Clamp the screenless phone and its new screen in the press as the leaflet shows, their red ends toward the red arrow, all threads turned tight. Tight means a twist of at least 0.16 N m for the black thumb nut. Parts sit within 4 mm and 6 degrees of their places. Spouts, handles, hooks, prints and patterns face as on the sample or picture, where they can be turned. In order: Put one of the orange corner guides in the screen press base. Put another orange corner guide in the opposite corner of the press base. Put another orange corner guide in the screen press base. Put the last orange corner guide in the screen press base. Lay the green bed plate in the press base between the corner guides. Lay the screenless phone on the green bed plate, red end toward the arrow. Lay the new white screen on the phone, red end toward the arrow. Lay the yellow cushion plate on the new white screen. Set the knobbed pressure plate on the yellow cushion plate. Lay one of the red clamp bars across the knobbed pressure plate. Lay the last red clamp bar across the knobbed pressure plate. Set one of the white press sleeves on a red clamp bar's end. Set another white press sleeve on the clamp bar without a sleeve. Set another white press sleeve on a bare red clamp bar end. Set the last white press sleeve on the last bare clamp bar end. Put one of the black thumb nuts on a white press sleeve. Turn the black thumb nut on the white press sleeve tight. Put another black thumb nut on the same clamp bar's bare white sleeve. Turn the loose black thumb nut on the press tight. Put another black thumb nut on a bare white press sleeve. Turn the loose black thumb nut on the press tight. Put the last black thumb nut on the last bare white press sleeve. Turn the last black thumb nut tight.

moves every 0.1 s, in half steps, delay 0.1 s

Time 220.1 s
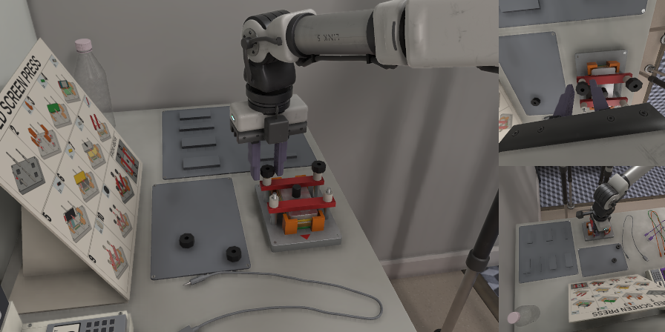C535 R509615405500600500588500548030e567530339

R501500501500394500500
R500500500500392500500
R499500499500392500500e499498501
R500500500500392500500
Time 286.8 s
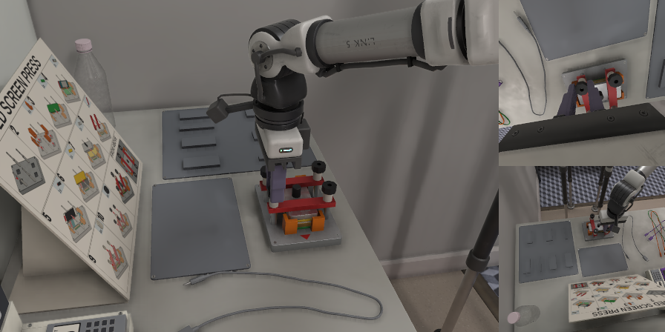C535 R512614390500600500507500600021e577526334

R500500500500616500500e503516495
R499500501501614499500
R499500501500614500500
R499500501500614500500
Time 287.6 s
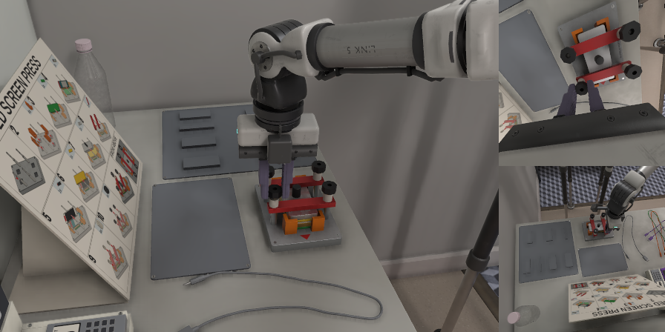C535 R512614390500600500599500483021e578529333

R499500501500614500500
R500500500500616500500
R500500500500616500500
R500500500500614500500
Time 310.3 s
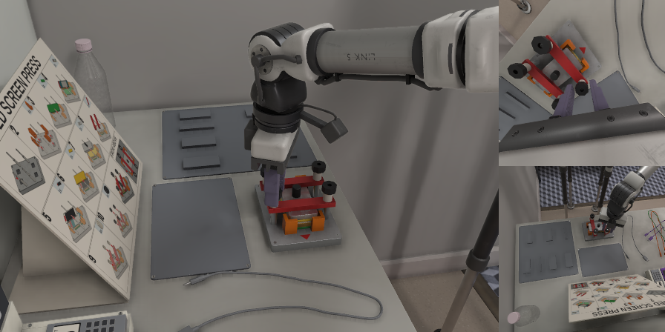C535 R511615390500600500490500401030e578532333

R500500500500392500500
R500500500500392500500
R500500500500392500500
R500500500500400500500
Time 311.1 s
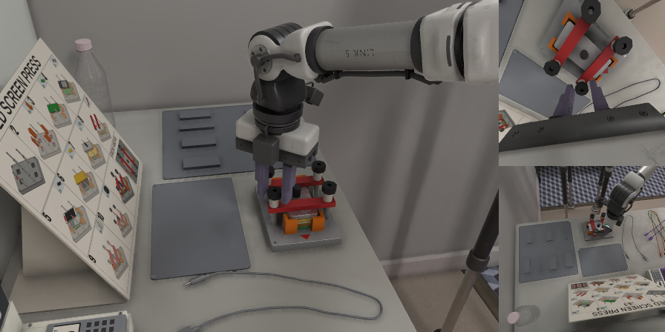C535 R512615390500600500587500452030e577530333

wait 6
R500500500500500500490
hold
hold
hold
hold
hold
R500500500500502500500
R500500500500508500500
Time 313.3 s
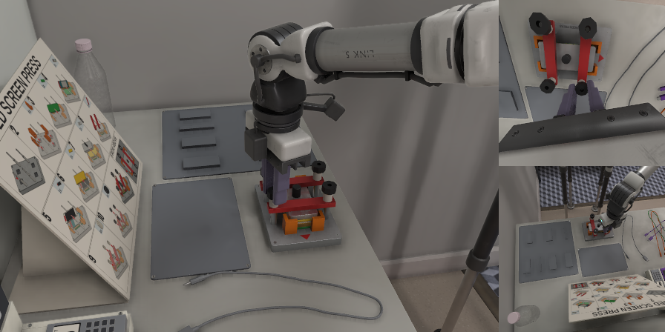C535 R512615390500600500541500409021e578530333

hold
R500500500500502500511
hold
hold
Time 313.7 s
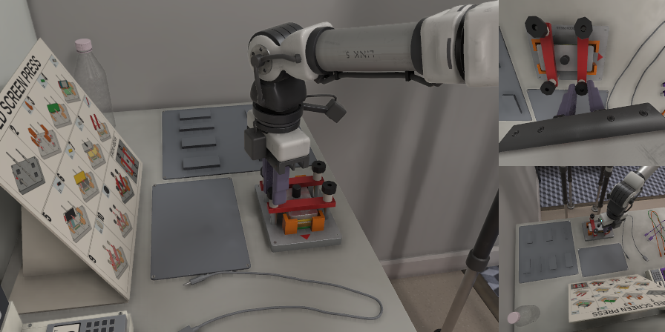C535 R512615390500600500539500408021e578530333

hold
R500498500
R500490500
R500476500
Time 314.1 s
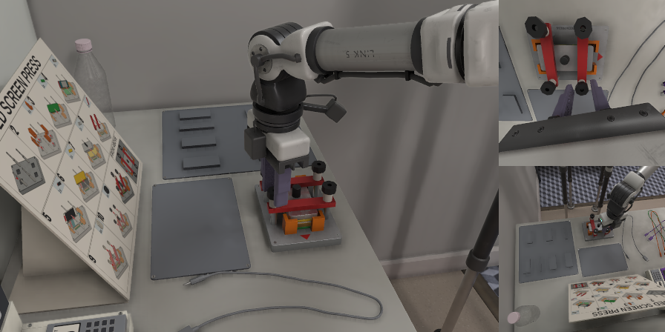C535 R511615390500600500538500408032e578530333

R500454500e511482498
R501434501500500500540
R507420507500500500540
R515416514500500500540
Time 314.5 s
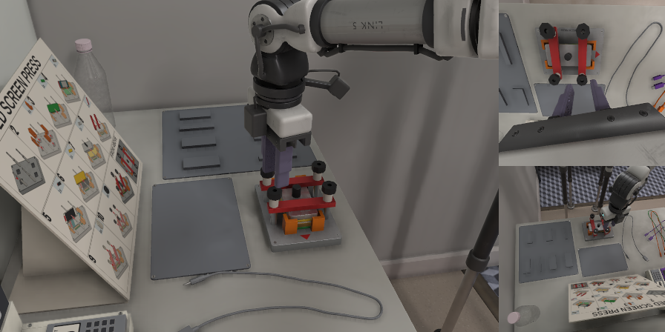C535 R512602391499600500538500408032e580524334

R519424515501500499540
R519438515501500499540
R515456514500500500540
R511470509500500500540
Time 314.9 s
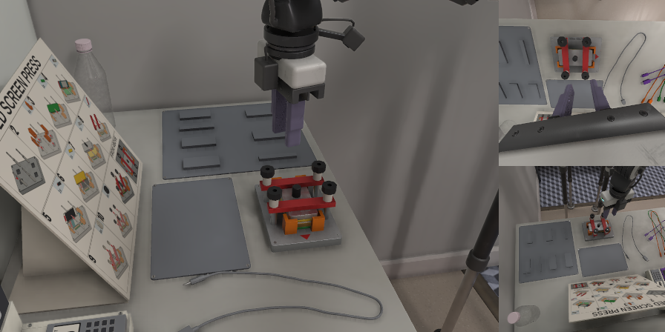C535 R516588394499600500538501408033e584517334

R504482504500500500540
R501492501500500500540
R500498500500500500538
R500498500
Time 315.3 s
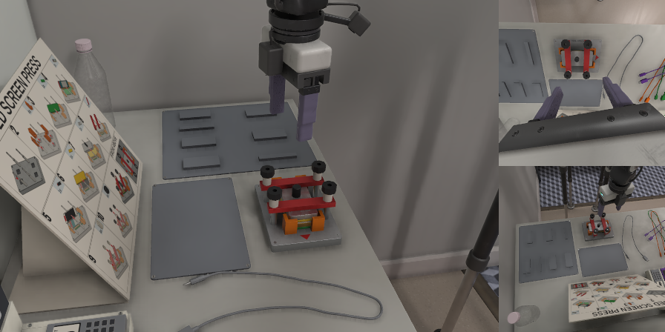C535 R516586395499600500538501408090e584516334

hold
hold
hold
hold
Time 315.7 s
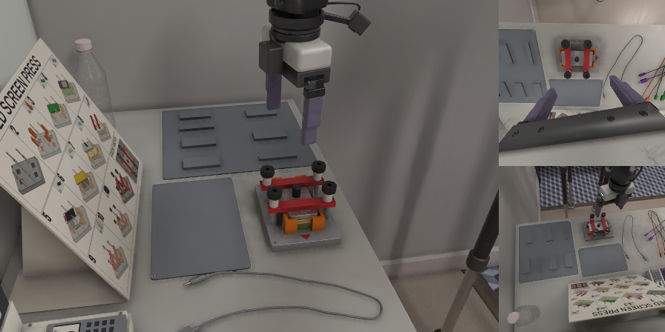C535 R516585395499600500538501408100e584516335

hold
hold
hold
hold
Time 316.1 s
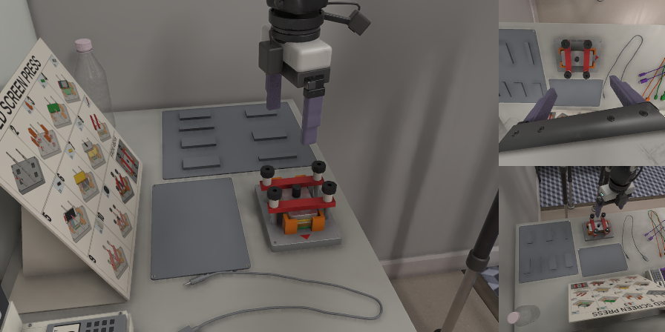C535 R516585395499600500538501408100e584516335

hold
hold
hold
hold
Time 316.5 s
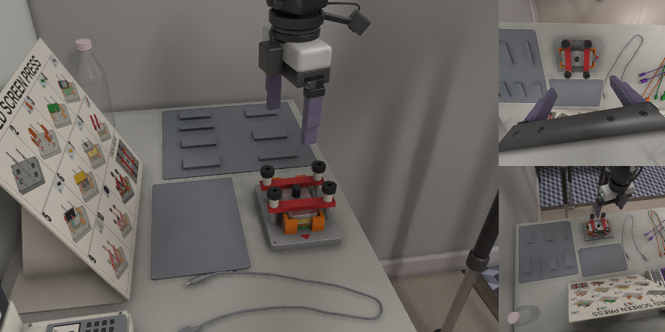C535 R516585395499600500538501408100e584516335

done
